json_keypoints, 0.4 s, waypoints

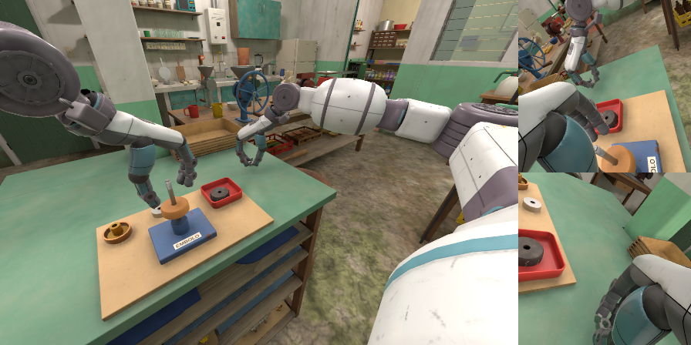R 674 -523 53, 0 0 -100, 87 50 0, 10, tips 21 41 153, 30 74 154, 6 70 154. L 590 -194 154, 0 0 -100, -23 97 0, 59, tips 21 -18 153, 30 -97 154, 6 -98 155. Base. Camera 237 -67 392, 56 -64 -52, -75 -66 0
{"right": {"points": [673.5, -522.0, 173.4, 660.8, -530.1, 53.4, 687.0, -515.0, 53.4], "thumb": [21.4, 41.2, 152.6], "index": [30.0, 73.8, 154.0], "middle": [6.2, 69.8, 154.4]}, "left": {"points": [589.6, -195.0, 273.7, 580.4, -155.8, 153.9, 598.7, -233.1, 153.5], "thumb": [21.3, -17.8, 153.3], "index": [29.9, -97.3, 154.4], "middle": [5.8, -97.9, 154.7]}, "base": [0.0, 0.0, 0.000]}

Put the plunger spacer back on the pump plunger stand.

{"right": {"points": [673.2, -522.1, 173.6, 665.0, -527.6, 53.6, 682.3, -517.6, 53.6], "thumb": [24.5, 55.0, 148.5], "index": [29.4, 62.8, 150.3], "middle": [5.9, 66.7, 153.3]}, "left": {"points": [637.3, -195.3, 334.8, 628.0, -155.8, 215.0, 646.4, -233.4, 214.6], "thumb": [21.1, -17.8, 153.3], "index": [29.9, -97.6, 154.4], "middle": [5.8, -98.1, 154.7]}}
